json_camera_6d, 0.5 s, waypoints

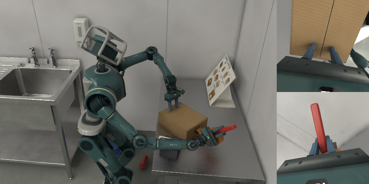R 495 219 1562, 90 -43 10, 44 90 -8, 22. L 246 111 1854, 15 92 37, -78 34 -53, 48. Base. Camera 1174, -2 -86 -52
{"right": {"position": [0.495, 0.219, 1.562], "rotation": [0.051, -0.119, -0.992, 0.437, 0.896, -0.085], "gripper": 0.022}, "left": {"position": [0.246, 0.111, 1.854], "rotation": [0.611, 0.209, -0.764, -0.778, 0.337, -0.530], "gripper": 0.048}, "base": [0.000, 0.000, 0.000]}

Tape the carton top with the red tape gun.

{"right": {"position": [0.481, 0.147, 1.540], "rotation": [-0.027, -0.257, -0.966, 0.509, 0.828, -0.235], "gripper": 0.000}, "left": {"position": [0.246, 0.120, 1.860], "rotation": [0.613, 0.216, -0.760, -0.778, 0.329, -0.535], "gripper": 0.048}, "base": [0.000, 0.000, 0.000]}
